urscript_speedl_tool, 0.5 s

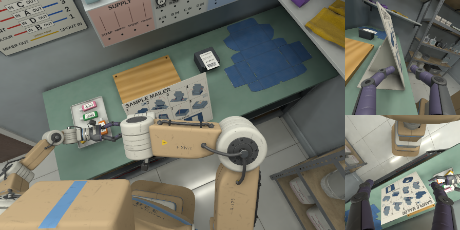R -92 732 172, 0 100 0, -99 0 16, 126, tips 0 -74 146, 0 74 147. L -286 1007 335, 96 21 19, 25 -37 -89, 35, tips 0 26 146, 0 -25 147. Base. Camera 1173, -4 93 38, 100 4 0

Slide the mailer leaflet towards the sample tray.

speedl(in_tool([0.000, 0.000, 0.000, 0.00, 0.00, 0.00]), a=5) # right
rq_move(0) # right
set_thumb([0.000, 0.000, 0.000]) # right
set_index([0.000, 0.000, 0.000]) # right
speedl(in_tool([-0.015, -0.019, 0.005, 0.08, 0.02, -0.22]), a=5) # left
rq_move(185) # left
set_thumb([0.000, 0.000, 0.000]) # left
set_index([0.000, 0.000, 0.000]) # left
set_base([0.000, 0.000, 0.000])
